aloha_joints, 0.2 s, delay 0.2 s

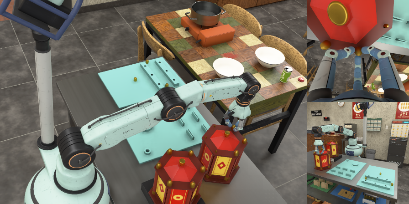R joints 5 62 28 0 84 -76, 697 -60 1034, 2 0 -100, 33 94 0, 20, tips 0 -17 146, 15 10 146, -16 9 146. Torso joints 313. Base. Camera -205 -809 2186, 38 62 -69, 89 -46 8
[0.086, 1.076, 0.490, 0.007, 1.473, -1.319, 0.14, 0.000, -0.017, 0.146, 0.015, 0.010, 0.146, -0.016, 0.009, 0.146, 0.313, 0.000, 0.000, 0.000]

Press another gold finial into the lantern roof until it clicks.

[0.086, 1.077, 0.488, 0.007, 1.475, -1.319, 0.21, 0.000, -0.024, 0.146, 0.021, 0.012, 0.146, -0.022, 0.012, 0.146, 0.312, 0.000, 0.000, 0.000]
